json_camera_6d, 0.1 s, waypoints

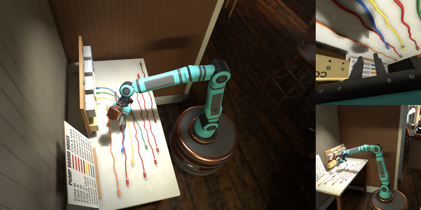R -250 107 1274, -31 90 31, 93 36 -11, 28. Camera 1229, 12 -58 -81
{"arm": {"position": [-0.250, 0.107, 1.274], "rotation": [0.204, -0.253, 0.946, 0.928, 0.357, -0.105], "gripper": 0.028}}

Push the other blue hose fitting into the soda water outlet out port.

{"arm": {"position": [-0.221, 0.205, 1.235], "rotation": [-0.015, -0.391, 0.920, 0.990, 0.121, 0.068], "gripper": 0.028}}
